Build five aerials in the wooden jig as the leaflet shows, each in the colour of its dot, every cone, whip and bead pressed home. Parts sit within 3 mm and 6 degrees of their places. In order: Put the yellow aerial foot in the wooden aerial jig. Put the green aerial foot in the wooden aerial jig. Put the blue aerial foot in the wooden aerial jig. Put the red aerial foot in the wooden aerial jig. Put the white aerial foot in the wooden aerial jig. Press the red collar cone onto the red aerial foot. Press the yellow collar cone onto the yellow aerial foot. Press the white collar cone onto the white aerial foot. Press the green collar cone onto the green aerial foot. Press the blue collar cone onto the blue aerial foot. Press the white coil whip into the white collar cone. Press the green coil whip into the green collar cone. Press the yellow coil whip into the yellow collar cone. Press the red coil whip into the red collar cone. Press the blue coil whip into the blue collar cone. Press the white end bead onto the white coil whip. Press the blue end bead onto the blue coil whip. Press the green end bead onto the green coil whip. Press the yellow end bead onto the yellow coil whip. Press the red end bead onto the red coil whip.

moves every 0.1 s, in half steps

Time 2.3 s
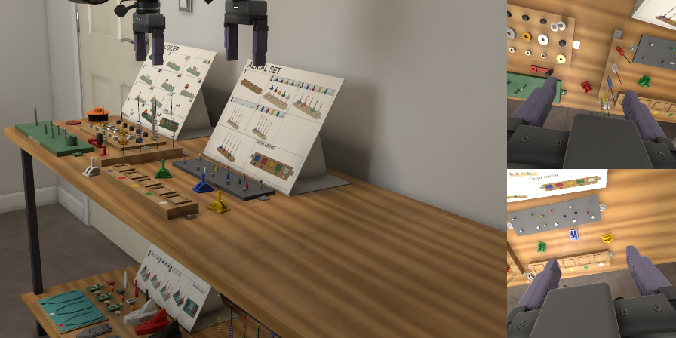C517 R494546604500600500559500419094e424501548 L426558693500600500559500419094e350502643

hold
L502498501
L505494506504502498500
L514488515512504497500
L522480524519506494500
L533472526523510489500
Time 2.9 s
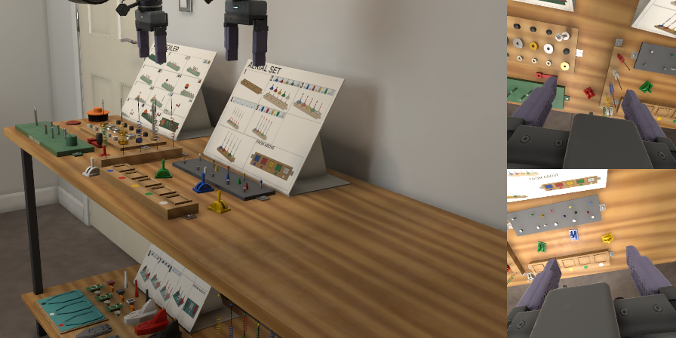C517 R494546604500600500559500419094e424501548 L429556696503600508557505418094e349502646

L541464525528514486500
L549460518532518484500e473494544
L554458507531520478500e470490555
L557456497526518474500e473486557
L559456486520514473500e480480557
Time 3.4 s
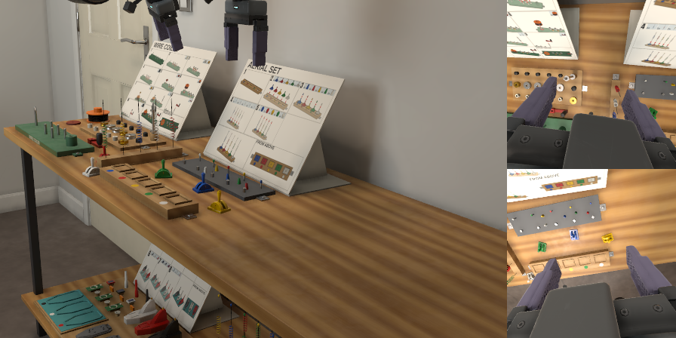C517 R494546604500600500559500419094e424501548 L442545700523591533546520413094e343500659

L556460481513510472500e488476558
L544468473507508473500e488472561
L530480465499508477500e485468561
L513494458493508480500e482464561
L494510454486506485500e480462562
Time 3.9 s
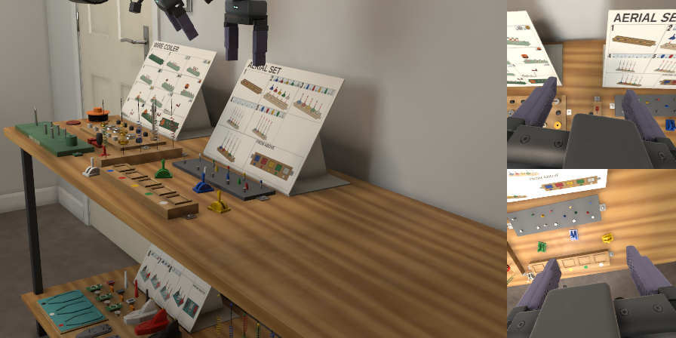C517 R494546604500600500559500419094e424501548 L453537693544582536543515411094e339491676

L470526453482506494500e478458558
L449536458477504501500e476454557
L430546464475498507500e474454553
L410552471474494516500e473454547
L392554478475490521500e473452544
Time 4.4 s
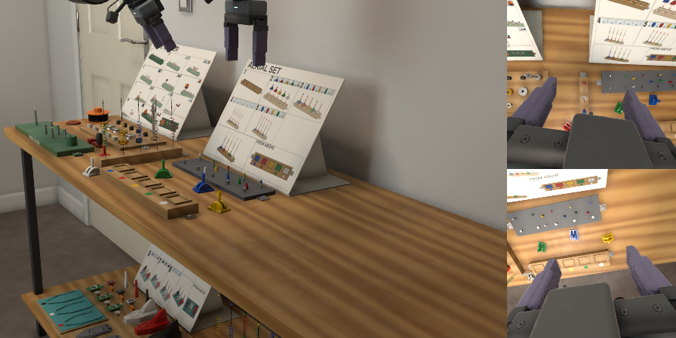C517 R494546604500600500559500419094e424501548 L437548681544588518543497410094e332479691

L382550488475486524500e472452542
L376546494477482528500e472456534
L377538499480480530500e474460528
L380530502483478530500e477464525
L388522505487478528500e477468521
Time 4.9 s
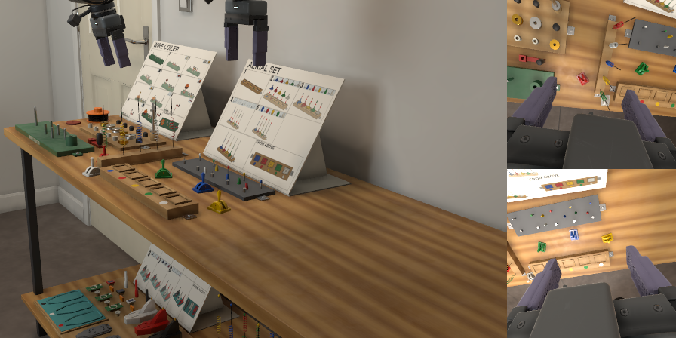C517 R494546604500600500559500419094e424501548 L404560679519598505559493420094e324467700

L402516505490480525500e481472516
L418510504492484521500e485478511
L435506505494486518500e490484507
L456504505496490512500e494488505
L479502502
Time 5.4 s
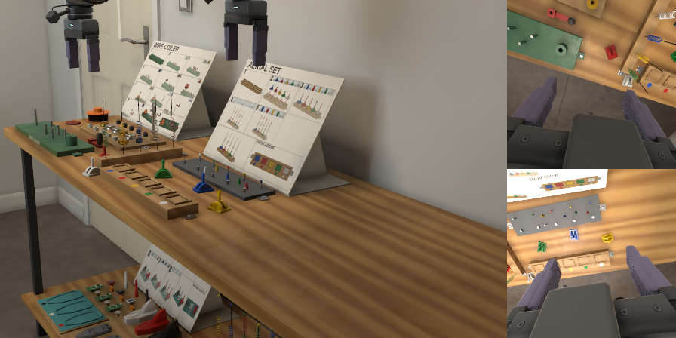C517 R494546604500600500559500419094e424501548 L383562680501600500571499430094e319462703

L493500500500498503500
hold
hold
hold
B500500499
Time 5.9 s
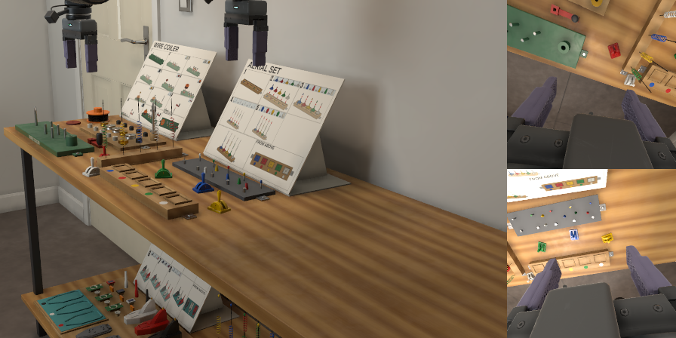C517 R494546604500600500559500419094e424501548 L383562680500600500572500430094e319462703

B501499493
B502497484
B503495474
B504493465
B505491457
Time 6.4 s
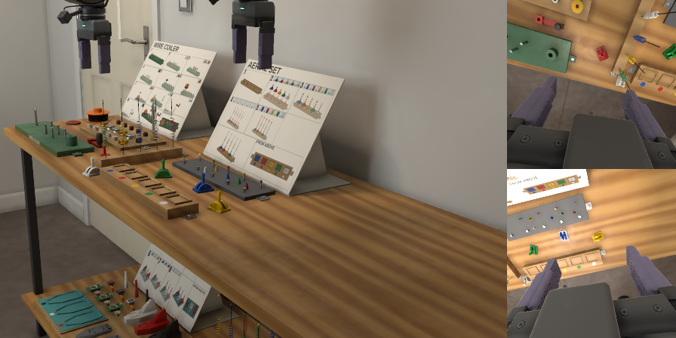C517 R499546591500600500551500414094e424501542 L395562676500600500565500424094e332462704

B506490450
B507489442
B507488436
B507486431
B508485427
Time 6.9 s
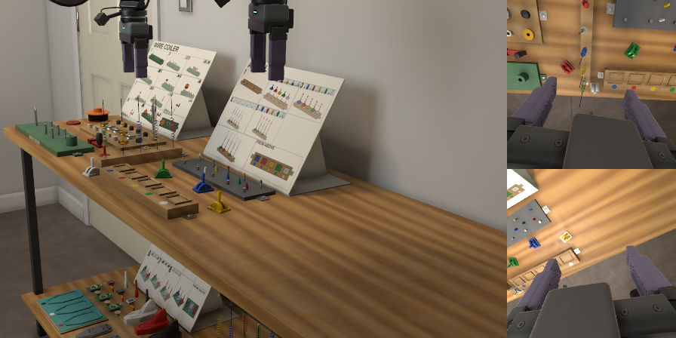C517 R506546552500600500530500404094e422501524 L425562660500600500545500411094e369462703

B509485423
B509485421
B508485421
B508484421
B509484422
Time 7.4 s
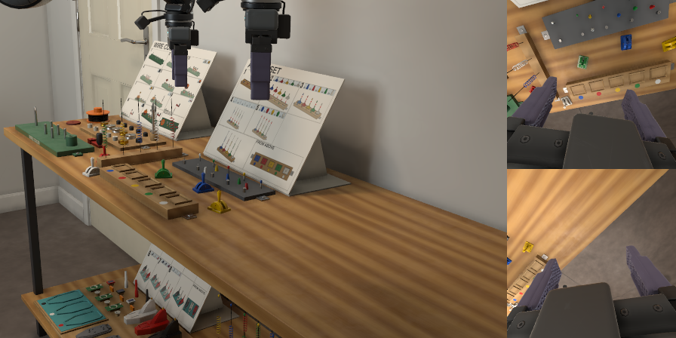C517 R501546503500600500500500400094e413501501 L457562630500600500516500401094e415462688

B509485424
B508486428
B507487433
B507488438
B506489445
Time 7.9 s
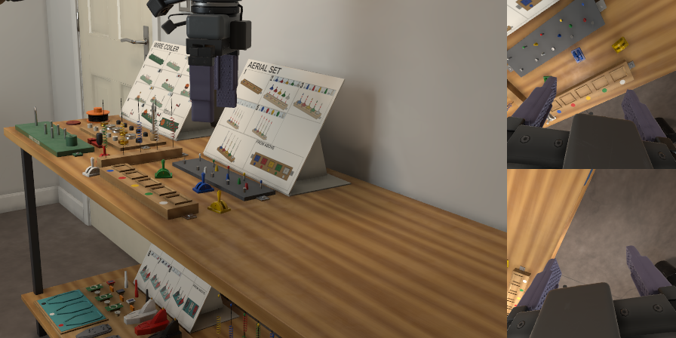C517 R486546463500600500474500404094e399501485 L476562598500600500490500400094e452462664

B505491452
B504493460
B504494468
B503495478
B502497487
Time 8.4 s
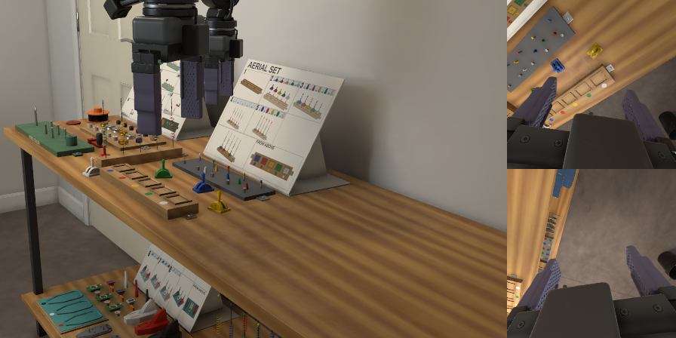C517 R475546446500600500462500408094e391501477 L482562581500600500478500403094e468462647

hold
hold
hold
hold
L500528500500502500460
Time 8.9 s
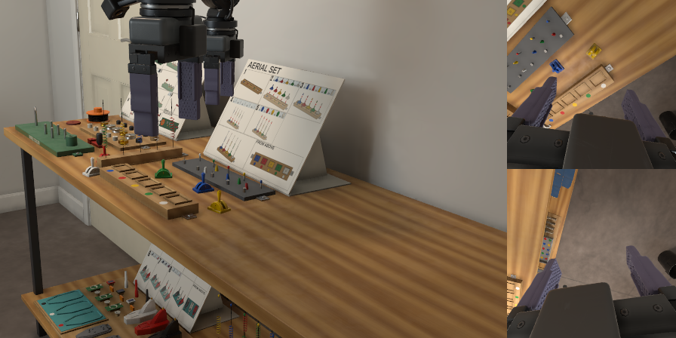C517 R475546446500600500461500408094e390501477 L482563580500600500477500403094e469462646

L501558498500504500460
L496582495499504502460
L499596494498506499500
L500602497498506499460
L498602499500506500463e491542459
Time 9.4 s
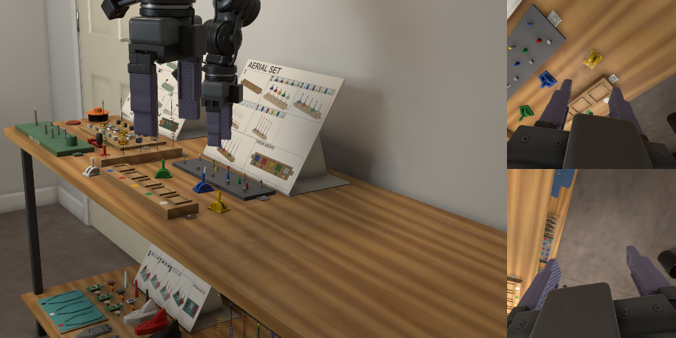C517 R475546446500600500461500408094e390501477 L482588580499600500472500404054e466472639

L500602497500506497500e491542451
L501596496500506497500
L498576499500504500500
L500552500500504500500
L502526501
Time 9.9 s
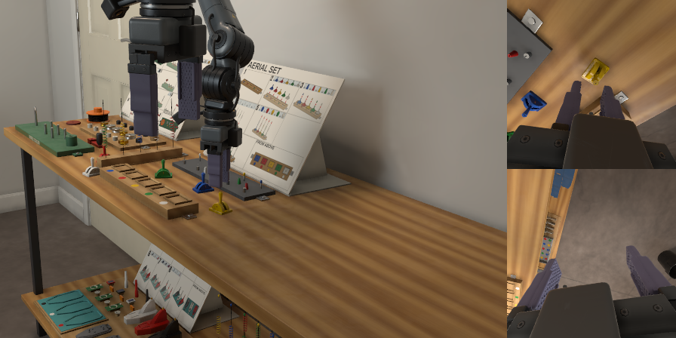C517 R475546446500600500461500408094e390501477 L482609579499600500468500405030e463482626

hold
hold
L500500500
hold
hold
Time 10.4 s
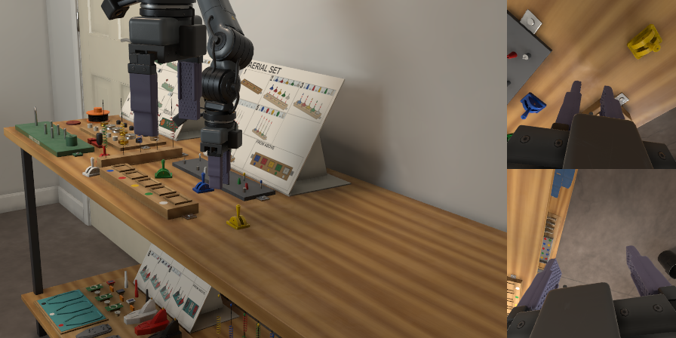C517 R475546446500600500461500408094e390501477 L482609579500600500468500405030e463483626

hold
L501498496
L510492475
L523488455
L527496450
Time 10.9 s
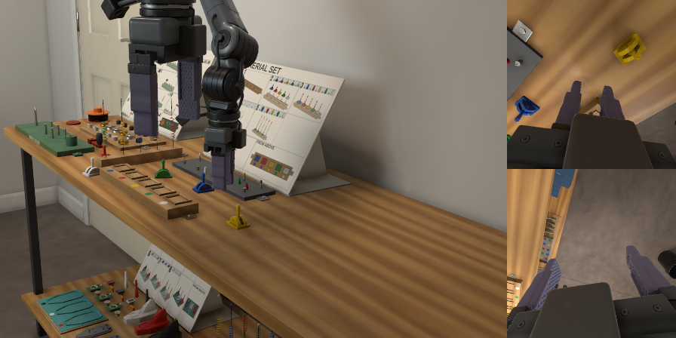C517 R475546446500600500461500408094e390501477 L485607573500600500468500405030e464483622

L518510461
L508510479
hold
hold
hold
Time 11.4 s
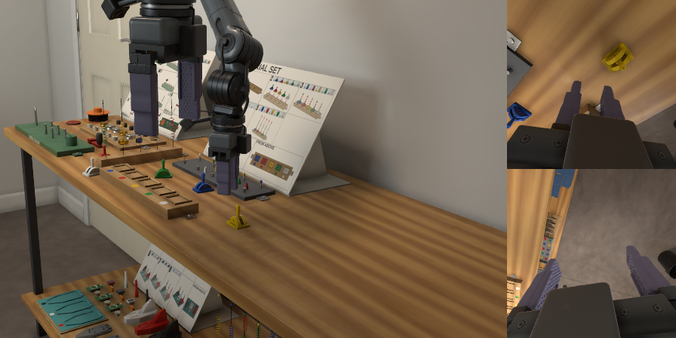C517 R475546446500600500461500408094e390501477 L487609569500600500468500405030e464485616

L505494486
L514488473
L523490458
L525498452
L518508459
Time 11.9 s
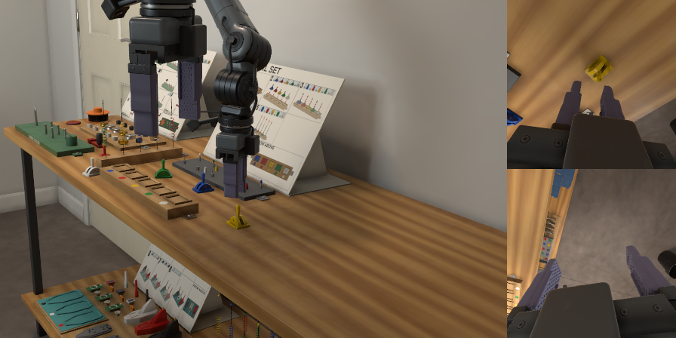C517 R475546446500600500461500408094e390501477 L491607561500600500468500405030e465485608

L512512474
L505510489
hold
hold
hold
L500514500
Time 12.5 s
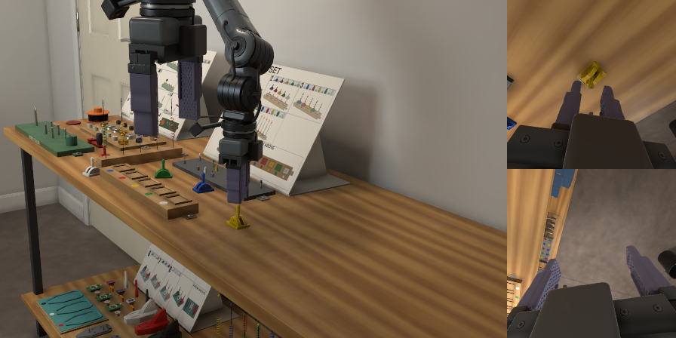C517 R475546446500600500461500408094e390501477 L493609557500600500468500405030e465486602

L500528500
L498528499
L500522500
L502512501
hold
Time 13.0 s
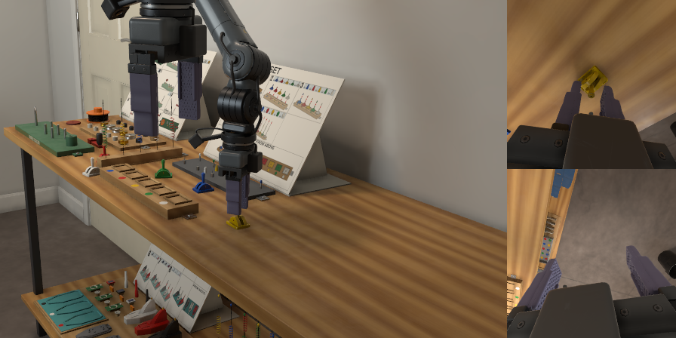C517 R475546446500600500461500408094e390501477 L493615557500600500468500405030e462488594

hold
L500500500500500500470
hold
hold
hold
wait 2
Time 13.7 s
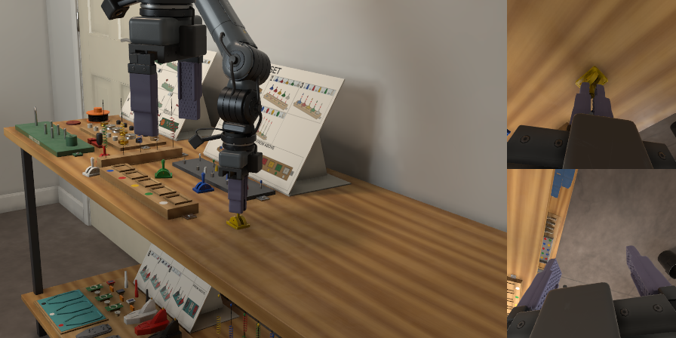C517 R475546446500600500461500408094e390501477 L493615557500600500468500405007e462488594

L500496500
L494476505e518488543
L483456517500498500500e526480580
L461452541e515480608
L437460556e501482614
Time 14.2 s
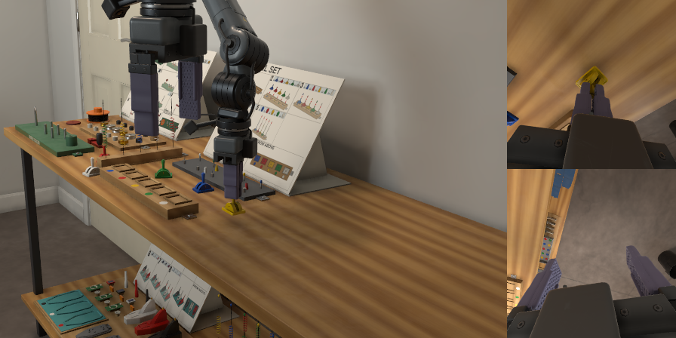C517 R475546446500600500461500408094e390501477 L489607561500600500469500405007e465485610

L424470563500498500500e489482606
L422478567e482482593
L422486567e479482584
L423492568499498502500
L423494568
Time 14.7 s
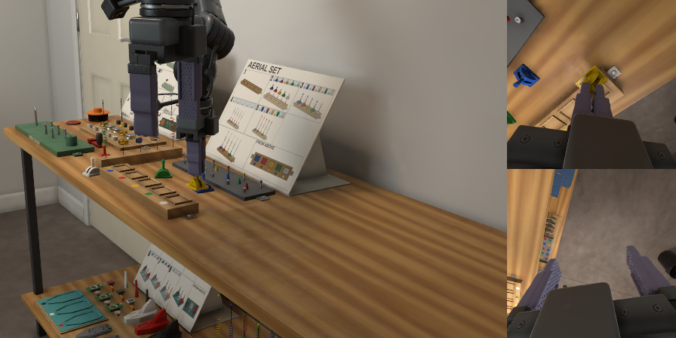C517 R475546446500600500461500408094e390501477 L468601579500600500470500405007e461480635

L423496568500498500500
L422500567
L423502568500498500500e475480551
L425508566e477482542
L431514561e474488536
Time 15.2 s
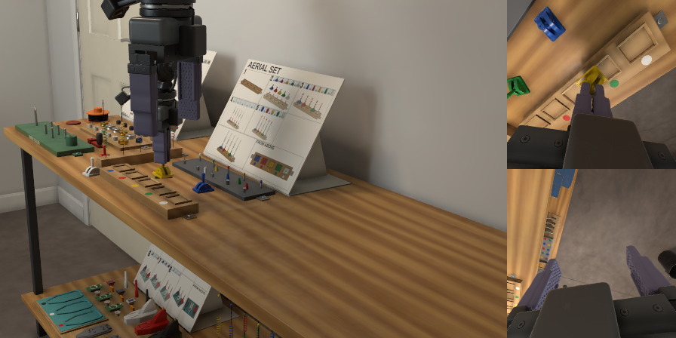C517 R475546446500600500461500408094e390501477 L447602598500600500472500404007e453475651

L447522546e479498519
L470524528500498500500
L487516511
hold
hold
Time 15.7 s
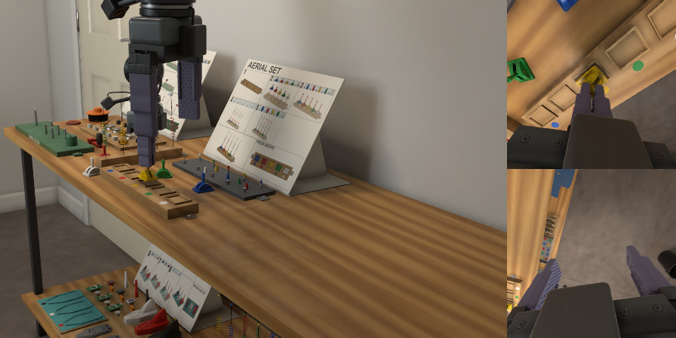C517 R475546446500600500461500408094e390501477 L438606605500600500472500404007e450476653

hold
hold
L500506500500502500500
L500514500
L498518499
L498516499
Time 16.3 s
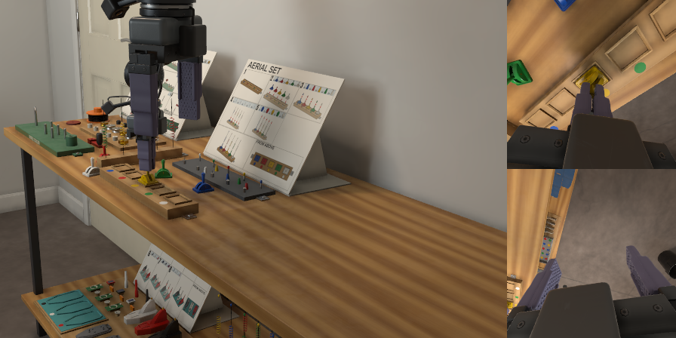C517 R475546446500600500461500408094e390501477 L438609605500600500472500404007e449477652

L500510500
L500504500
hold
hold
L500504500500500500523
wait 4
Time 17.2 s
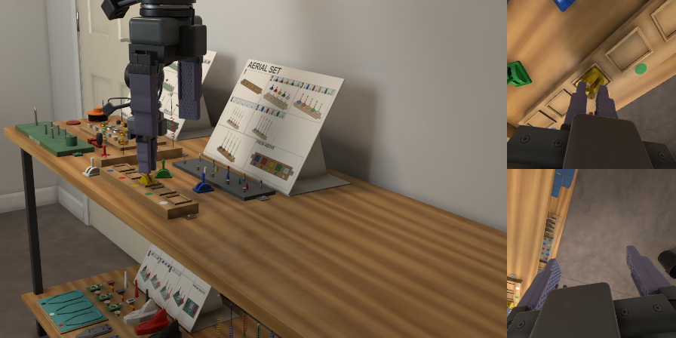C517 R475546446500600500461500408094e390501477 L439609605500600500472500404017e449478651

hold
hold
hold
L502486501500498500500
L500464503500496500500
L504454525500488500500
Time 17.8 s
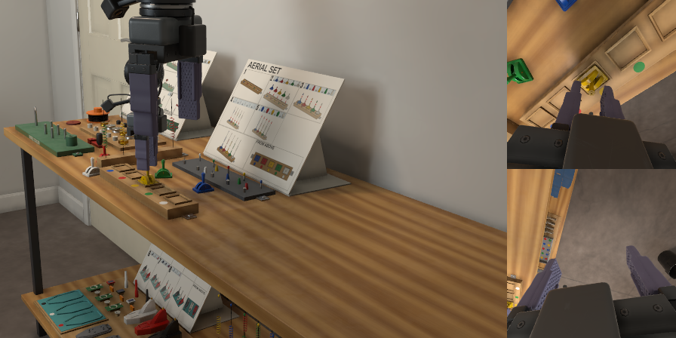C517 R475546446500600500461500408094e390501477 L438606605500600500473500404030e449476653

L509462556500480500500
L508482580500474500500
L510504589500472500500
L511520590500472500500e493480520
L514530587500472500500
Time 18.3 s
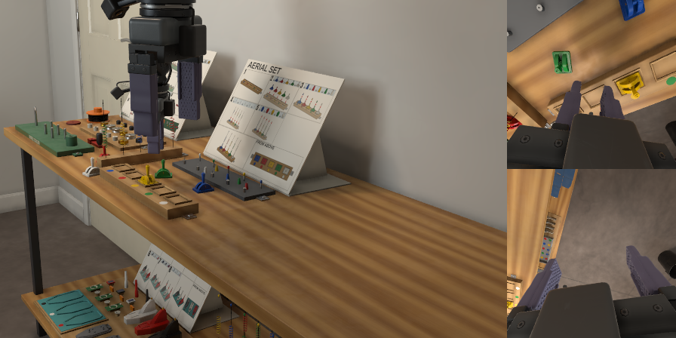C517 R475546446500600500461500408094e390501477 L441603626500600500496500400030e447466663

L511532573500476500500
L503528550500482500500
L503520527498490499500
L502510511500496500500
hold
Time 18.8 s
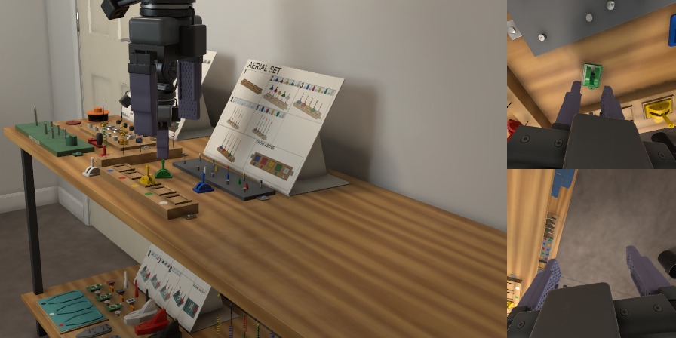C517 R475546446500600500461500408094e390501477 L443609638500600500511500401030e445467663

hold
hold
L501514498
L501526498
L500528497
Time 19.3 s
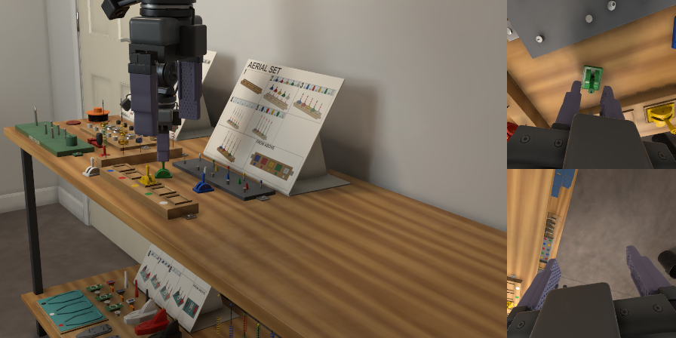C517 R475546446500600500461500408094e390501477 L443611638500600500511500401030e444470662

L499522502
L499512502
hold
hold
L498500499500500500470
hold
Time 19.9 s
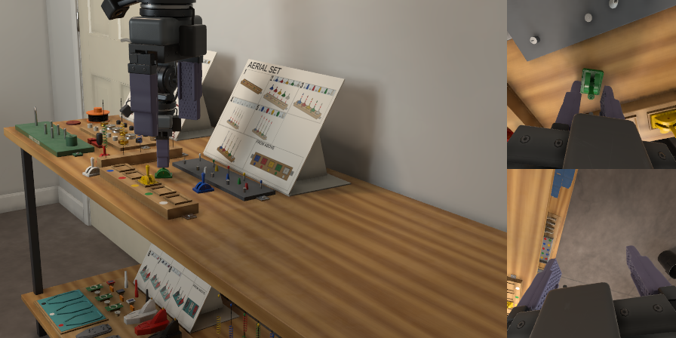C517 R475546446500600500461500408094e390501477 L443615638500600500511500401030e444473660

hold
hold
hold
hold
L501498498
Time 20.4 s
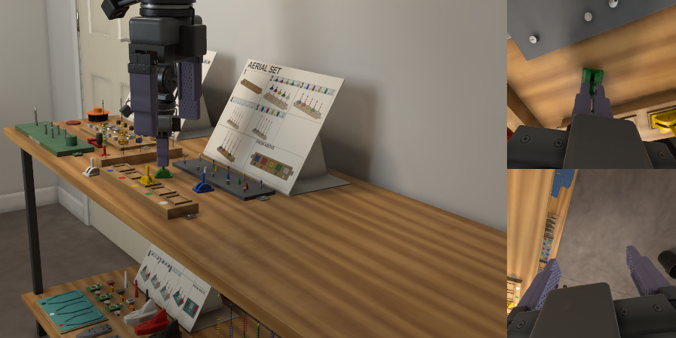C517 R475546446500600500461500408094e390501477 L443615638500600500511500401008e444473660

L505484496500506500500
L511470491500514500500
L521468478500524500500
L528472461500532500500
L531476451500534500500
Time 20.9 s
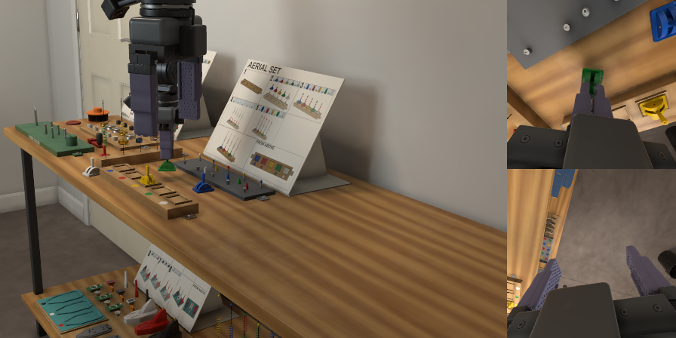C517 R475546446500600500461500408094e390501477 L447609633500600500494500400008e447468662

L529480447500536500500e528496486
L524484443500536500500e527500480
L521486441500536500500e523504479
L514488441500536500500
L510490438500536500500
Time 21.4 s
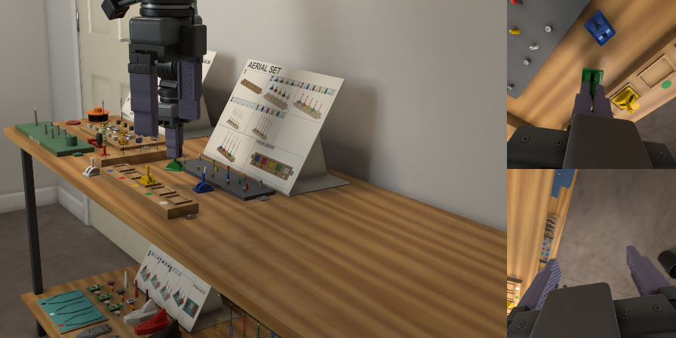C517 R475546446500600500461500408094e390501477 L453604617500600500460500408008e453469657

L506490438500536500500
L502492437500536500500
L495496439500536500500
L489498437500536500500
L485504439500536500500e518520459
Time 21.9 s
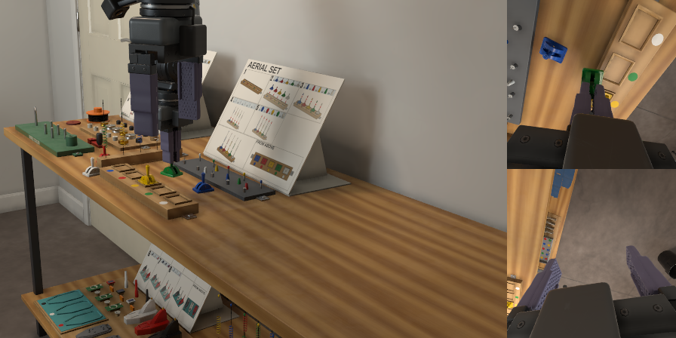C517 R475546446500600500461500408094e390501477 L453602602500600500434500425008e457473649

L484508444500534500500
L487516461500526500500
L488520479502518501500
L493514492500510500500
hold
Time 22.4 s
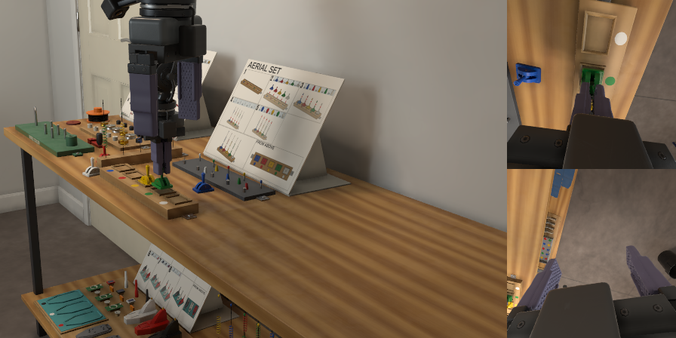C517 R475546446500600500461500408094e390501477 L449606590500600500417500444008e459478640

hold
hold
hold
L499506502
L500514503
L499518502
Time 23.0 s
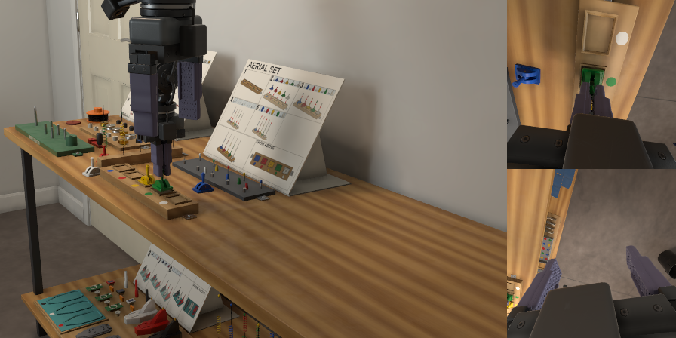C517 R475546446500600500461500408094e390501477 L449608591500600500417500445008e459479640

L500516500
hold
L500504500
hold
hold
L500504500500500500522
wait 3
